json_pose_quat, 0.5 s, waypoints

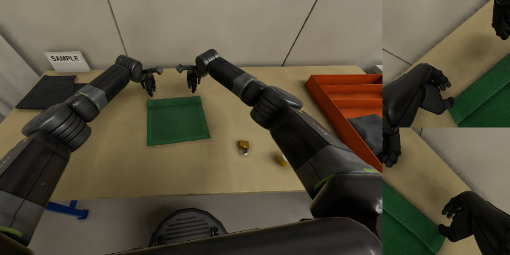R 700 -104 62, -5 6 -100, 99 17 -3, 22, tips 15 28 124, 21 65 125, 4 65 125, -13 66 121, -28 68 109. L 701 96 62, -4 -5 -100, -99 17 3, 23, tips 15 -28 124, 21 -66 125, 4 -65 125, -12 -66 122, -27 -68 109. Base. Head -8 52. Camera 85 -10 585, 58 -9 -81, -14 -99 0
{"right": {"position": [0.700, -0.104, 0.062], "rotation": [0.036, -0.646, -0.763, -0.008], "gripper": 0.022, "thumb": [0.015, 0.028, 0.124], "index": [0.021, 0.065, 0.125], "middle": [0.004, 0.065, 0.125], "ring": [-0.013, 0.066, 0.121], "little": [-0.028, 0.068, 0.109]}, "left": {"position": [0.701, 0.096, 0.062], "rotation": [0.033, 0.646, -0.762, 0.006], "gripper": 0.023, "thumb": [0.015, -0.028, 0.124], "index": [0.021, -0.066, 0.125], "middle": [0.004, -0.065, 0.125], "ring": [-0.012, -0.066, 0.122], "little": [-0.027, -0.068, 0.109]}, "base": [0.000, 0.000, 0.000], "head": [-0.140, 0.909]}

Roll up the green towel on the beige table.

{"right": {"position": [0.687, -0.101, 0.058], "rotation": [0.061, -0.689, -0.722, -0.032], "gripper": 0.060, "thumb": [0.015, 0.009, 0.124], "index": [0.021, 0.084, 0.125], "middle": [0.004, 0.084, 0.125], "ring": [-0.013, 0.085, 0.121], "little": [-0.027, 0.085, 0.109]}, "left": {"position": [0.688, 0.090, 0.058], "rotation": [0.059, 0.684, -0.726, 0.031], "gripper": 0.060, "thumb": [0.015, -0.009, 0.124], "index": [0.021, -0.084, 0.126], "middle": [0.004, -0.084, 0.125], "ring": [-0.012, -0.085, 0.122], "little": [-0.027, -0.087, 0.110]}, "head": [-0.144, 0.909]}
